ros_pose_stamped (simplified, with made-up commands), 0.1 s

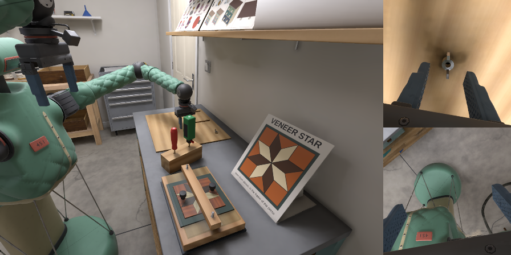R 429 -202 411, 0 0 -100, 0 -100 0, 110. L 725 317 60, 0 0 -100, -90 -43 0, 44. Camera 784 -667 553, -2 89 -45, 100 2 0
right_pose: {position: {x: 0.4286, y: -0.2021, z: 0.4110}, orientation: {x: 1.000, y: 0.000, z: -0.001, w: 0.001}}
right_gripper: {position: 0.1100}
left_pose: {position: {x: 0.7251, y: 0.3175, z: 0.0600}, orientation: {x: 0.846, y: -0.533, z: 0.002, w: 0.001}}
left_gripper: {position: 0.0444}

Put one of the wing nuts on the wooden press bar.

right_pose: {position: {x: 0.4293, y: -0.2029, z: 0.4103}, orientation: {x: 1.000, y: 0.000, z: -0.001, w: 0.000}}
left_pose: {position: {x: 0.7249, y: 0.3188, z: 0.0566}, orientation: {x: 0.846, y: -0.533, z: 0.000, w: 0.000}}
left_gripper: {position: 0.0449}
